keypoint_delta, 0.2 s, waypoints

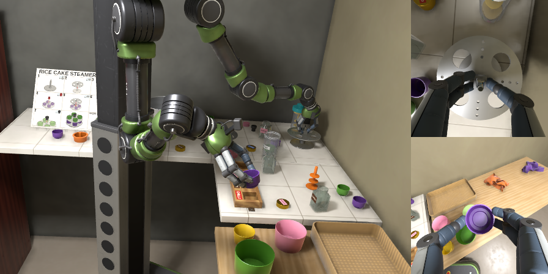R 142 462 820, 70 65 -29, -38 0 -92, 41, tips 0 -29 145, 12 29 146, -12 29 146. L 565 727 1787, -3 97 26, 100 2 6, 17, tips 0 18 145, 12 -16 146, -12 -15 146. Base. Camera 1708, 3 41 91, 100 -8 0

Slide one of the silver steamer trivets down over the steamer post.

R500500500495500486506500514t500508499i500491498m500491498 L498526500491499497520500502t500487496i500512495m500511495 B500500500
